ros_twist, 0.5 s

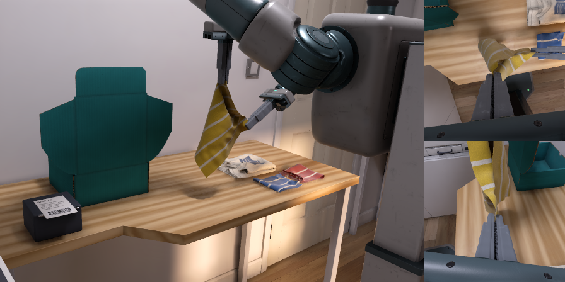R 478 -55 234, 13 78 -61, 95 -28 -14, 2. L 477 75 391, 2 -2 -100, -8 -100 2, 2. Base. Camera -420 916 547, 71 -65 -27, -66 -75 6

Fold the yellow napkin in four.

right_twist: {linear: {x: -0.047, y: -0.040, z: 0.025}, angular: {x: -0.40, y: 0.24, z: -0.34}}
right_gripper: {position: 0.000}
left_twist: {linear: {x: -0.047, y: 0.017, z: -0.052}, angular: {x: -0.01, y: -0.02, z: -0.54}}
left_gripper: {position: 0.005}
cmd_vel: {linear: {x: 0.000, y: 0.000}, angular: {z: 0.000}}
